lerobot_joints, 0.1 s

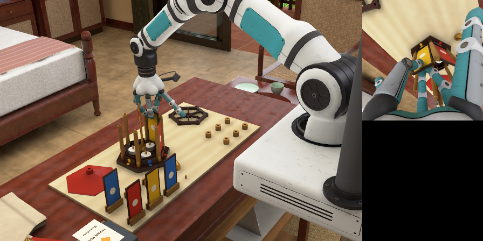R joints 11 59 70 -3 52 -100, 693 -131 161, -1 -3 -100, -2 100 -3, 4, tips 0 -10 147, 109 -35 133, 7 8 148, -7 8 148, -105 -34 136. Torso joints 759. Base. Camera -240 844 875, 56 -68 -49, -78 -62 -4
{"j1.pos": 10.8, "j2.pos": 59.0, "j3.pos": 70.1, "j4.pos": -2.5, "j5.pos": 51.7, "j6.pos": -100.1, "grip.pos": 3, "thumb_x.pos": 0.0, "thumb_y.pos": -10.2, "thumb_z.pos": 146.9, "index_x.pos": 108.5, "index_y.pos": -35.2, "index_z.pos": 133.2, "middle_x.pos": 6.5, "middle_y.pos": 7.9, "middle_z.pos": 147.8, "ring_x.pos": -6.6, "ring_y.pos": 7.7, "ring_z.pos": 147.8, "little_x.pos": -105.2, "little_y.pos": -34.0, "little_z.pos": 136.0, "t1.pos": 758.6, "forward.pos": 0.0, "left.pos": 0.0, "turn_left.pos": 0.0}

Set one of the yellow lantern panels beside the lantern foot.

{"j1.pos": 10.7, "j2.pos": 59.5, "j3.pos": 69.8, "j4.pos": -2.5, "j5.pos": 51.4, "j6.pos": -100.1, "grip.pos": 0, "thumb_x.pos": 0.0, "thumb_y.pos": -7.8, "thumb_z.pos": 145.4, "index_x.pos": 108.0, "index_y.pos": -35.3, "index_z.pos": 132.8, "middle_x.pos": 3.9, "middle_y.pos": 5.4, "middle_z.pos": 146.0, "ring_x.pos": -3.5, "ring_y.pos": 5.0, "ring_z.pos": 145.6, "little_x.pos": -108.5, "little_y.pos": -35.0, "little_z.pos": 133.1, "t1.pos": 758.6, "forward.pos": 0.0, "left.pos": 0.0, "turn_left.pos": 0.0}
